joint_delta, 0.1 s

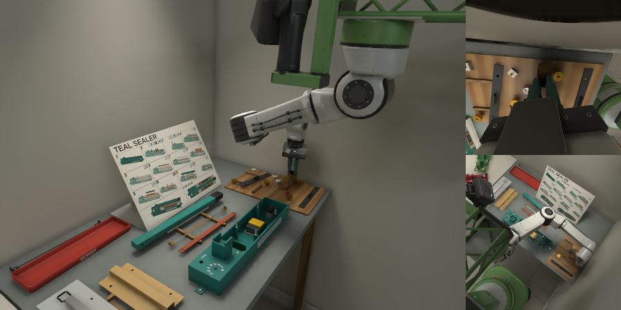R joints 2 64 95 88 -62 -78 -18, 622 -403 70, 4 -12 -99, -97 -26 0, 14. Torso joints 481. Base. Camera 208 762 617, 49 -79 -37, -84 -54 3

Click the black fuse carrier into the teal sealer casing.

R499509491512492487495486 B500500500
